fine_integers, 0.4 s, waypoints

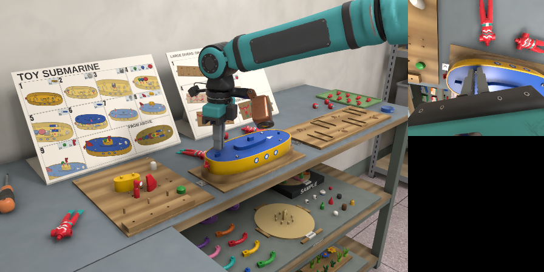R 710 -31 68, 0 0 -100, 13 -99 0, 7. Base. Camera 255 755 460, 50 -78 -38, -84 -54 -1
71014,-3140,6833,31317,2018,36,746,0,0,0

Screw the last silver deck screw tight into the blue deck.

70988,-3155,6811,31327,1891,23,2246,-8,7,-1
